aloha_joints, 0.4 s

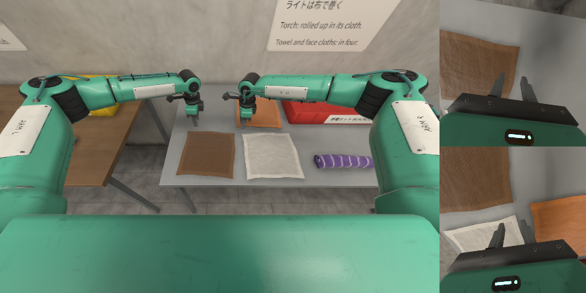R joints 90 27 -105 87 -89 75 -27, 636 -112 94, -1 0 -100, 100 -6 -1, 36. L joints 87 27 -100 84 88 -78 -35, 650 118 98, 0 0 -100, 100 -5 0, 36. Torso joints 646. Base. Head 0 55. Camera 130 3 626, 57 0 -82, 0 -100 0
[1.523, 0.469, -1.750, 1.474, 1.543, -1.364, -0.606, 0.33, 1.568, 0.470, -1.830, 1.520, -1.559, 1.308, -0.465, 0.32, 0.646, 0.000, 0.000, 0.000, 0.000, 0.960]

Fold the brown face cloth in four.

[1.524, 0.467, -1.750, 1.474, 1.542, -1.365, -0.604, 0.33, 1.568, 0.470, -1.831, 1.519, -1.558, 1.310, -0.466, 0.32, 0.646, -0.002, 0.072, 0.001, 0.001, 0.959]
